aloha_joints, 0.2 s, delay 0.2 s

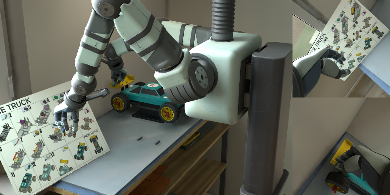R joints 103 -1 6 47 51 -29 64, 669 -335 153, 31 2 -95, -6 -100 -3, 0, tips 11 32 104, 18 41 105, 4 42 105, -8 36 47. L joints 157 28 -4 133 5 14 -34, 445 259 213, 0 0 -100, -98 18 0, 27, tips 13 -19 105, 20 -59 106, 5 -59 105, -8 -34 55. Torso joints 778. Base. Camera -378 1216 772, 47 -81 -35, -87 -49 -1
[2.732, 0.491, -0.066, 2.320, 0.081, 0.242, -0.587, 0.34, 0.013, -0.019, 0.105, 0.020, -0.059, 0.106, 0.005, -0.059, 0.105, -0.008, -0.034, 0.055, 1.800, -0.011, 0.111, 0.812, 0.884, -0.511, 1.120, 0.00, 0.011, 0.032, 0.104, 0.018, 0.041, 0.105, 0.004, 0.042, 0.105, -0.008, 0.036, 0.047, 0.778, 0.000, 0.000, 0.000]

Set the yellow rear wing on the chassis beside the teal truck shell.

[2.731, 0.492, -0.067, 2.319, 0.081, 0.241, -0.588, 0.34, 0.013, -0.019, 0.105, 0.020, -0.059, 0.106, 0.005, -0.059, 0.105, -0.008, -0.034, 0.055, 1.807, -0.016, 0.116, 0.820, 0.889, -0.511, 1.123, 0.00, 0.011, 0.031, 0.104, 0.017, 0.041, 0.105, 0.004, 0.043, 0.105, -0.008, 0.036, 0.046, 0.778, 0.000, 0.000, 0.000]
